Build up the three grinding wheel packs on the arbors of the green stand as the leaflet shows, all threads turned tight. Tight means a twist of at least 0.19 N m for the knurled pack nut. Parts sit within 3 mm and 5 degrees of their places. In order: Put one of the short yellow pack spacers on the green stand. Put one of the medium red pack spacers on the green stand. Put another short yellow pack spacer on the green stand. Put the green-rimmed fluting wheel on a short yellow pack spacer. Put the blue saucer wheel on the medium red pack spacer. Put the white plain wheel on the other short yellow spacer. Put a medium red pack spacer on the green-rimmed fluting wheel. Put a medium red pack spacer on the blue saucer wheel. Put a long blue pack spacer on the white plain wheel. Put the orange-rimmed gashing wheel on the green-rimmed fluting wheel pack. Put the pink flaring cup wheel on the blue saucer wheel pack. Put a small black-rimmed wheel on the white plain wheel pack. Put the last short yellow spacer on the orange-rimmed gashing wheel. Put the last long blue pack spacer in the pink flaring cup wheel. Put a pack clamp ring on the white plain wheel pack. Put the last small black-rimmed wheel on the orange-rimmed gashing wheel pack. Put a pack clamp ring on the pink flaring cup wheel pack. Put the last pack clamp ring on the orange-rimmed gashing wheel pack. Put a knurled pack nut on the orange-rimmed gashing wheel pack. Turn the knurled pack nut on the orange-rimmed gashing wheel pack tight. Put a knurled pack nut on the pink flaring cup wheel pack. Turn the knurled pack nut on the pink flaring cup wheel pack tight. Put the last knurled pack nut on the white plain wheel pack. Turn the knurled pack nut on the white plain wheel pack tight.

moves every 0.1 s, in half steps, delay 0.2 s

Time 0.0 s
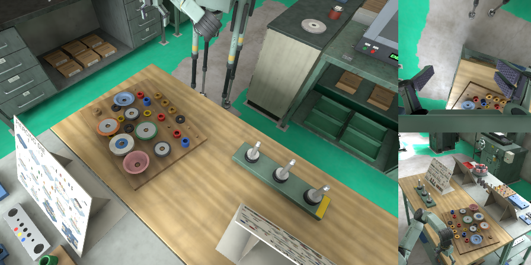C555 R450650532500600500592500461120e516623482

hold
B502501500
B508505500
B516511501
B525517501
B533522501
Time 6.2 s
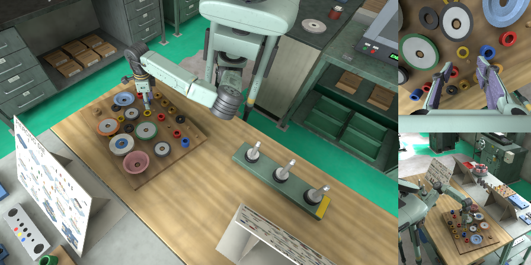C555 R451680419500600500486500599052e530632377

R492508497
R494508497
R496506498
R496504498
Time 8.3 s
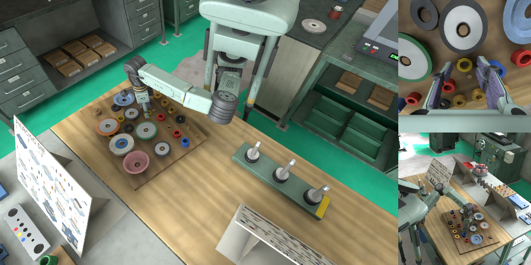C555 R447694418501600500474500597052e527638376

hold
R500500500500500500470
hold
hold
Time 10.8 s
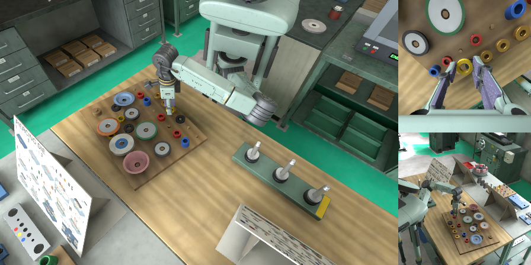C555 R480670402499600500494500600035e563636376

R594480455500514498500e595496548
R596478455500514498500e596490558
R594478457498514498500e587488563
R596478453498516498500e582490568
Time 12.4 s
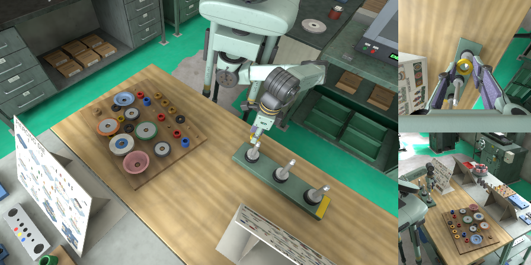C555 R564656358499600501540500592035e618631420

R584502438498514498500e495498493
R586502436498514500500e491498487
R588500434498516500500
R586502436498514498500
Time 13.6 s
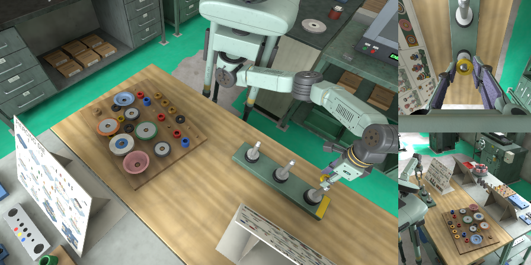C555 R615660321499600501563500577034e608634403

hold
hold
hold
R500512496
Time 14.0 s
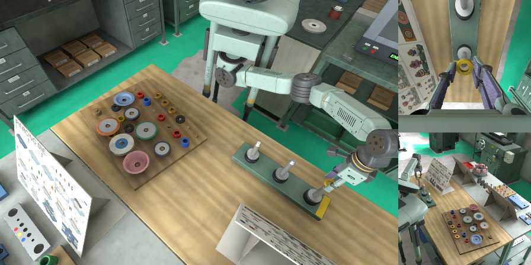C555 R617661319500600500564500577034e607635402

R501524494
R501528494
R500526498
R500528500
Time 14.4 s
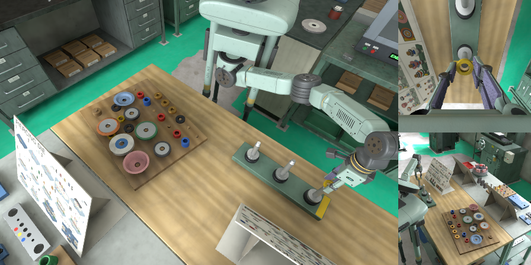C555 R617664318500600500564500577034e608637401

R500536500
R500552498500500500500
R500562498
R500564498
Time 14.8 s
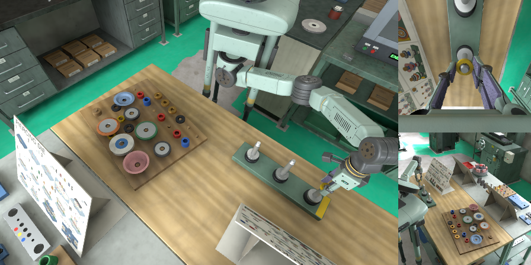C555 R617670318500600500564500577034e610640403

R500558498
R500546498
R500530498
R498516498
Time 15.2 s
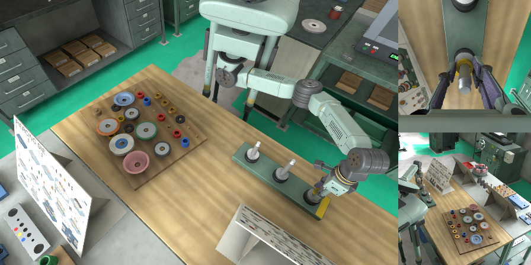C555 R617683318500600500564500577034e614646405

hold
hold
R500502498
hold
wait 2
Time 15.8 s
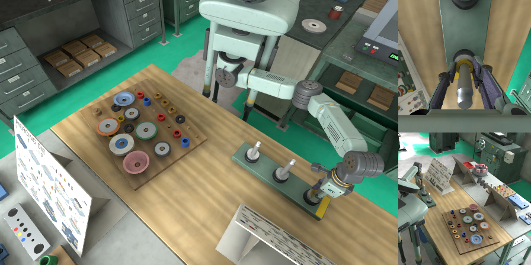C555 R618686318500600500564500577034e615648405

R500500500
hold
hold
hold
R500500500500500500514
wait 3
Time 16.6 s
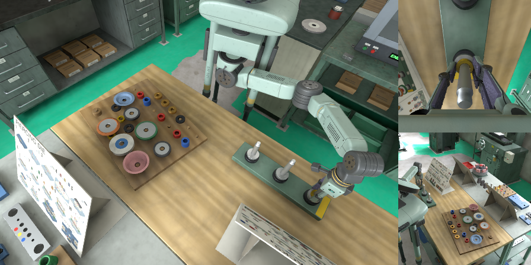C555 R618686318500600500564500577036e615648406

hold
hold
R500496500
R500480500
R498458498
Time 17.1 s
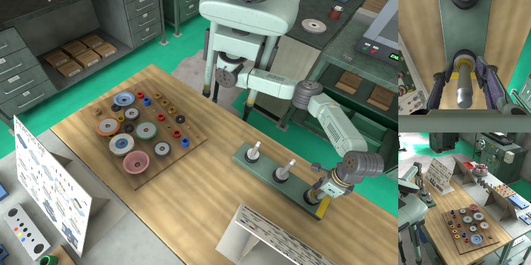C555 R618686318500600500564500577049e615648406

R498434498
R500416500
R500410502
R493414505
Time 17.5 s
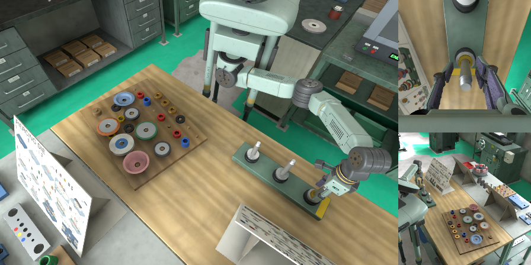C555 R617675318500600500564500577049e611641403

R471430521
R447448538500500500503
R429472552
R416492562
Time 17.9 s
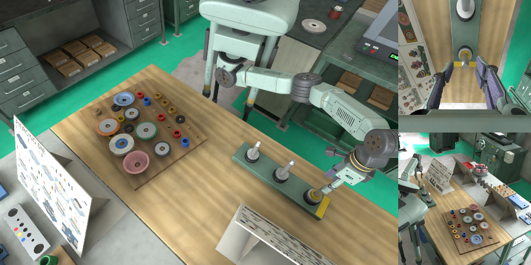C555 R615659320500600500564500577049e607634403

R412502566
R410502566
R410502564
R410502566
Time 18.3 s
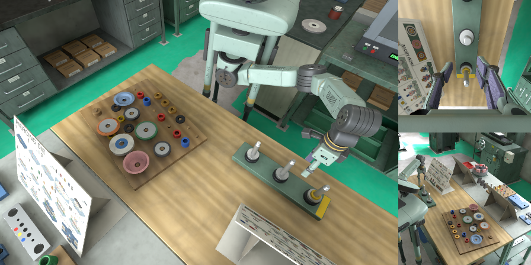C555 R595656334501600499564500577052e616632415

R412502564
R410502566
R407500567e502500502
R410500566
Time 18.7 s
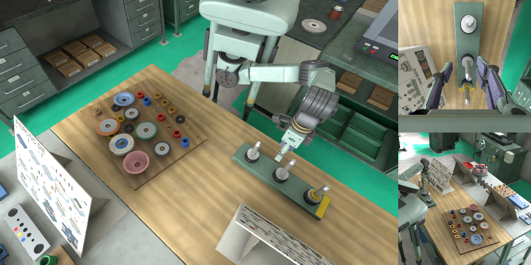C555 R578656346501600499564500577052e618631419

R408504564e493498489
R408508562e488500480
R404512559
R401518555e478496467
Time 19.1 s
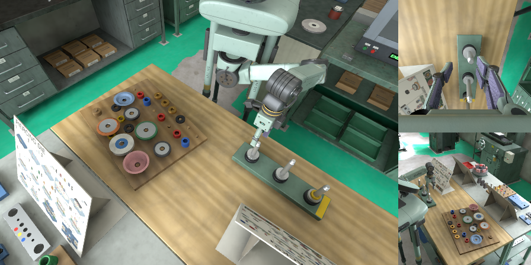C555 R559656360501600499564500577052e617630420

R402524549e469494458
R402532543e465496454
R401538536e458498447
R402542531502500502500
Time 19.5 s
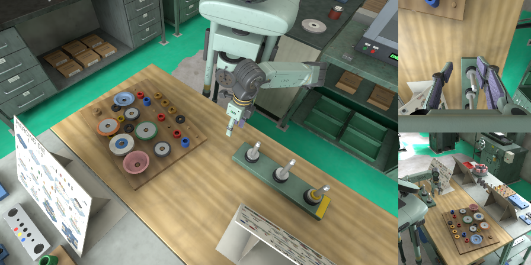C555 R538659372501600499564500577052e613629413

R402546529
R400548528e437506436
R400548526e430520427
R402548525e422530424
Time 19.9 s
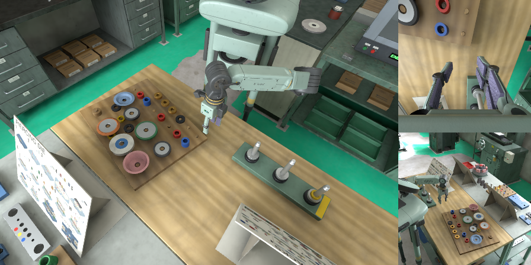C555 R517668379501600500564500577052e602627402

R402548525e418530430
R411544524e422516448
R429534520
R452522514
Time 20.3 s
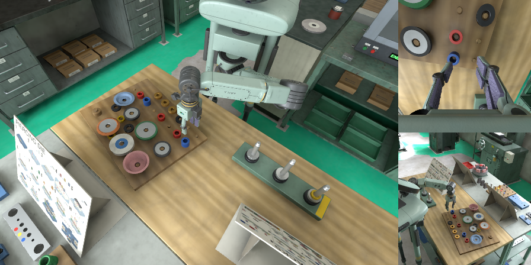C555 R497678385501600500564500577052e585631387

R473512507
R488506503
R496504502
hold
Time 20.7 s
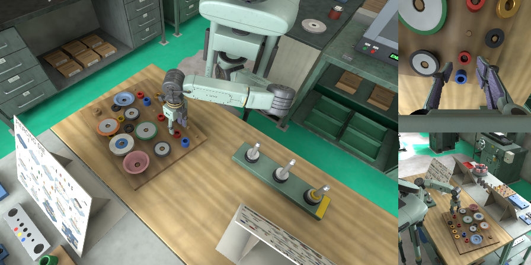C555 R485683388500600500564500577052e575631382

R500500500
hold
R500504500
R500524502
R500542504
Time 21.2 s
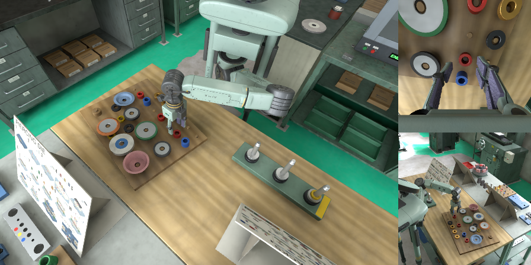C555 R485684388500600500564500577052e574632382

R500548502
R500540502
R500522502
hold
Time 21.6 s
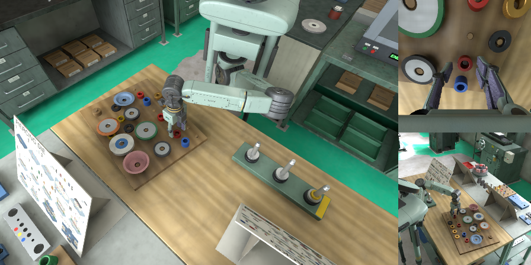C555 R485692388500600500564500577052e575635380

hold
R500498500500500500470
hold
R500500500
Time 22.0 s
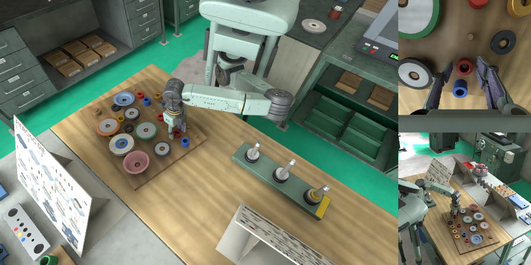C555 R485694389500600500564500577052e575636380

hold
hold
hold
hold
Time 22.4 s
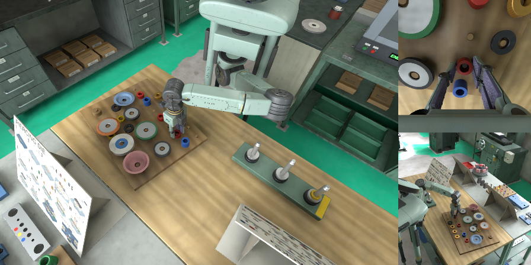C555 R485694389500600500564500577035e575636380

hold
hold
hold
R500478500
R500454498
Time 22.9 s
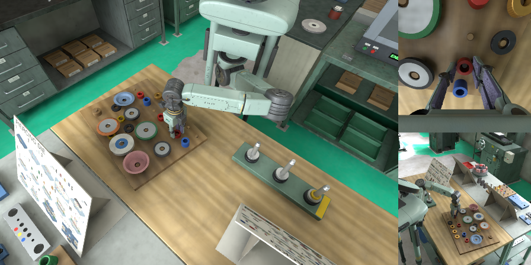C555 R485694389500600500564500577035e575636380

R504430498
R513418495
R537422490
R564434484
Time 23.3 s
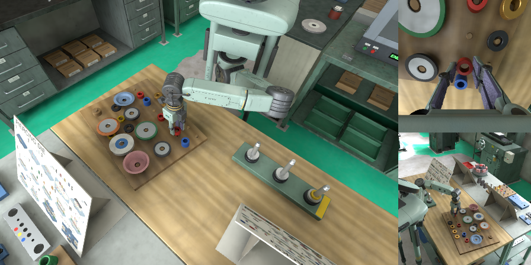C555 R485685388500600500564500577035e575632381

R585450476
R596460473
R598464473
R598464473
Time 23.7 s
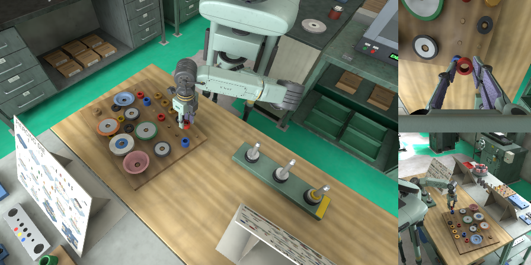C555 R497670385499600500564501577035e586630388

R600466472e566500556
R600466472e564486568
R600468470e556480573
R599472465e548486568
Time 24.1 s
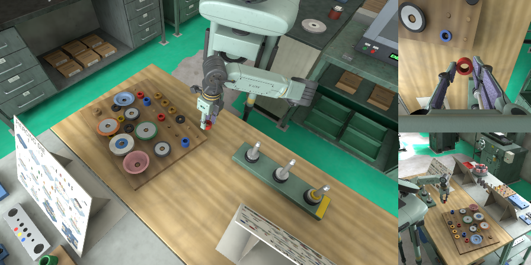C555 R519662379499600500564501577035e602633398

R600476460e540498555
R598482455e532490554
R596488451e525494545
R593492449e518498532
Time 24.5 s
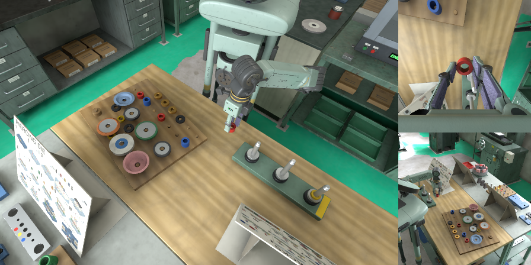C555 R541656371499600500564500577035e613631412

R593498443e514504520
R592500440e508498515
R592502438e505500509
R590502438e500502500
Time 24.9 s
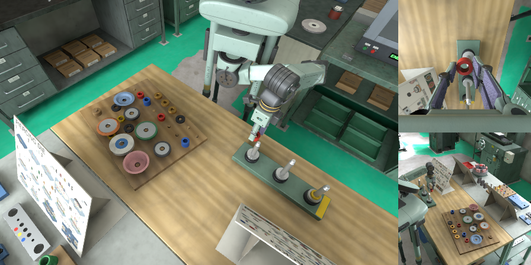C555 R561654360499600501564500577035e618631419

R590502438e496498498
R585502444e495500491
R564502457e495500489
R544502469
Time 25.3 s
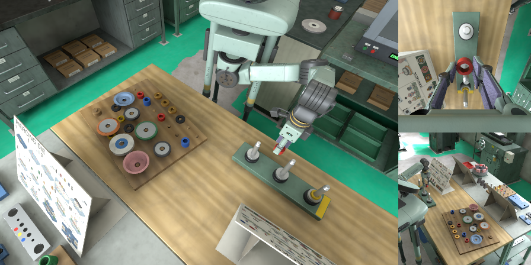C555 R581654347499600501564500577035e618631420

R520502484
R507502495
hold
hold
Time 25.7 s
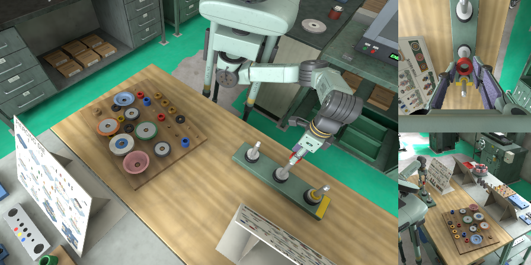C555 R591654340499600500564500577035e617631418

R498510498
R498522496
R500526496
R500528498
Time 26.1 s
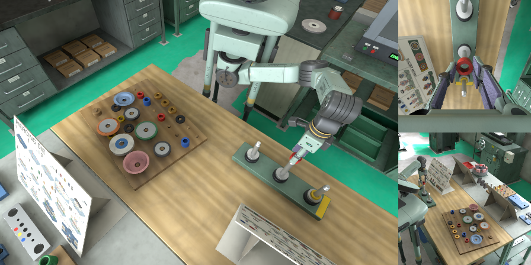C555 R591655340500600500564500577035e617632418

R500540500
R500552500e511512511
R500562498e510504517
R500562500e512510516
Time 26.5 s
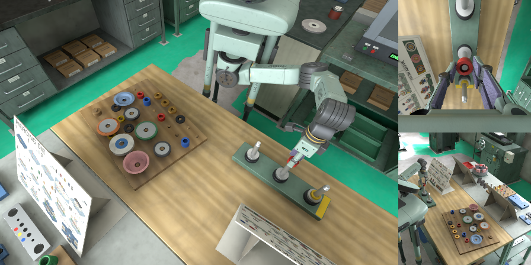C555 R591664340500600500564500577035e620636419

R500566500
R500564498
R500546500
R500530500
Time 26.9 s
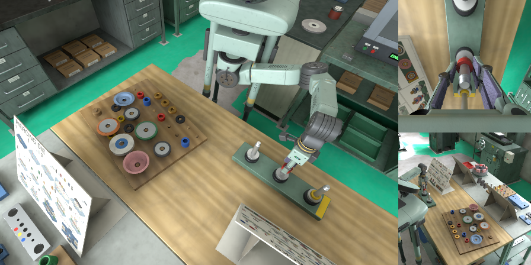C555 R591676340500600500564500577035e622638422

R500516500
hold
hold
R500500500500500500513
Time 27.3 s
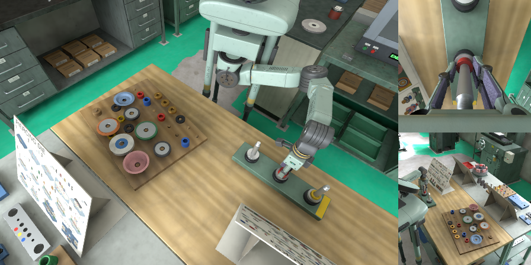C555 R591683340500600500564500577035e624642422

hold
hold
hold
hold
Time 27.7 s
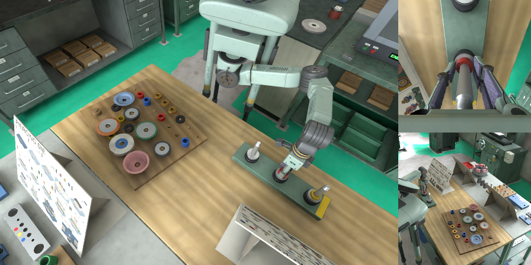C555 R591683340500600500564500577041e624642422

hold
R500488500
R500466500
R500440498
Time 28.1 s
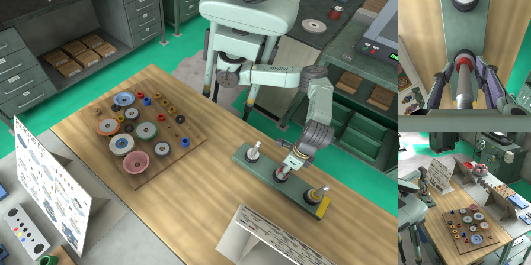C555 R591683340500600500564500577048e624642422

R500422498
R496412502
R491410507e477462487
R469426521500496500504e485478492
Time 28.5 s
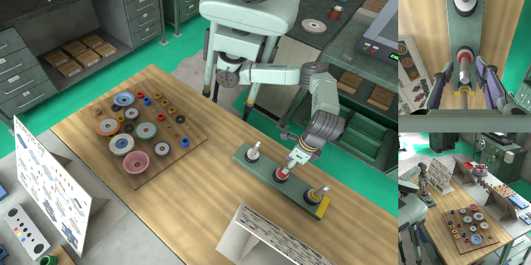C555 R591669340500600500564500577048e621637421

R439456541500492500500e496490500
R417484555502488500500e501496506
R410494562502482500500e502498504
R408500562502478500500e500502500
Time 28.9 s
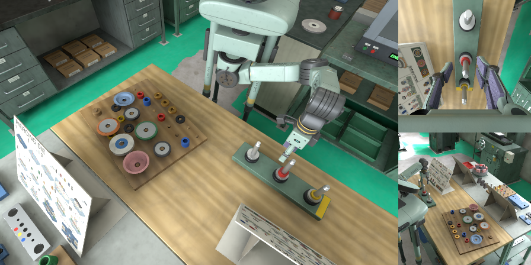C555 R582656346500600500561500579052e618631420

R406502563500476500500e497500494
R404502563502476500500e493496489
R404504559502476502500e486494480
R403508555502476502500e481498470
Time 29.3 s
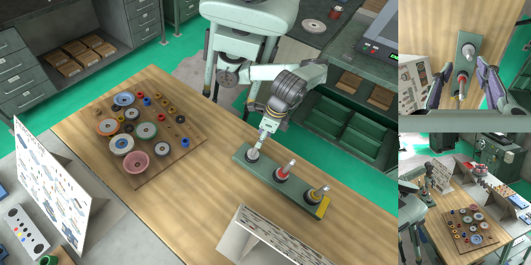C555 R562656359501600499547500588052e618631421

R401510553502476502500e475500459
R395512550502476502500e465490456
R394516544502478502500e457484455
R393520538500478500500e451472458
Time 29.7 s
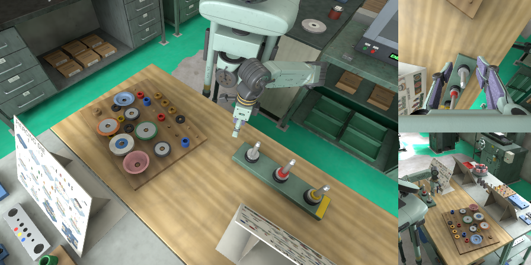C555 R541657371500600500531500595052e614629415

R393524536500476500500e442478449
R393524532502476502500e437492440
R394524530502476502500e428506429
R392524529500476502500e418512426
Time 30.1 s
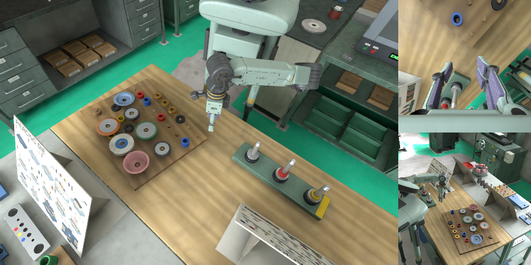C555 R518661380501600500514500599052e603624405

R394526530500478502500e413512433
R392526531500478502500e405516436
R392524529500476502500e401510448
R394524530500476502500e397514453
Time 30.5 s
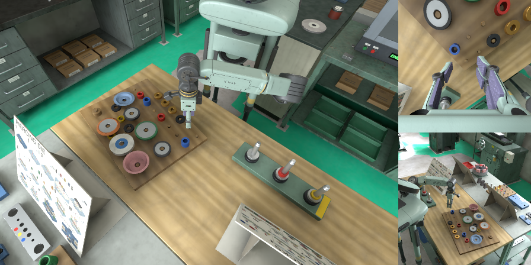C555 R495666386501600500496500600052e585625390

R394524530500478502500e396512461
R392526529500478502500e391520467
R392526529500476502500e390514479
R394526530500476502500e394506491
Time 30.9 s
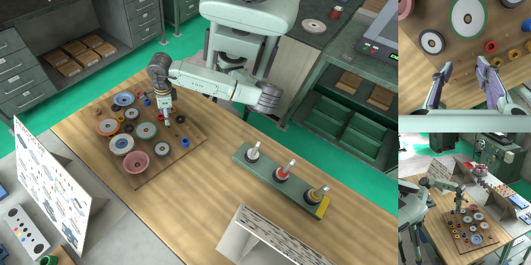C555 R472671393501600500479500598052e563627380

R394524530500478502500e390520493
R392524529500478502500e389524499
R394526530500476502500e396512512
R394526530500476502500e399504522
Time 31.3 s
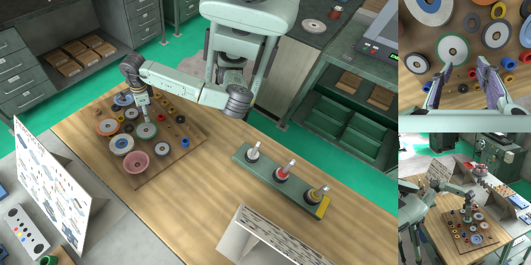C555 R449676400501600501463500593052e538630377

R396524528498478502500e406508527
R411522524498480502500e418508528
R431518518500484502500
R457510509500490504500
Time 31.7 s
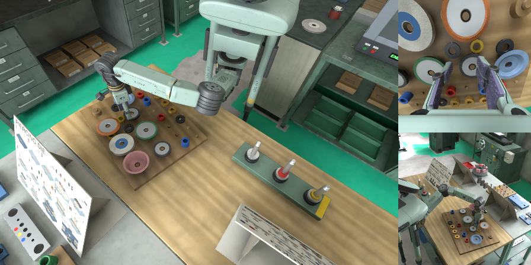C555 R427682406501600500447500585052e515633382

R475506505
R490502503
hold
R500500500500500500500
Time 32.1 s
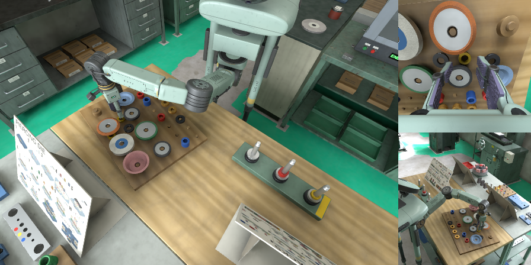C555 R418684408500600500442500582052e505634386

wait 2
R500514500
R498530500
R498544498
R500548500
